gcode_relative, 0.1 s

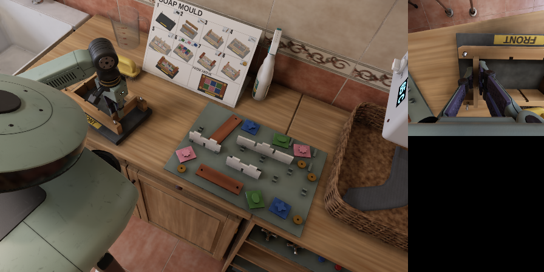R 482 193 84, 0 -1 -100, 1 100 -1, 9. Base. Camera 71 -371 911, 50 27 -82, 56 -82 7

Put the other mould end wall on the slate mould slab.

G91 G1 X0.0 Y0.0 Z-2.9 A0.0 B0.0 C0.0 S0.0
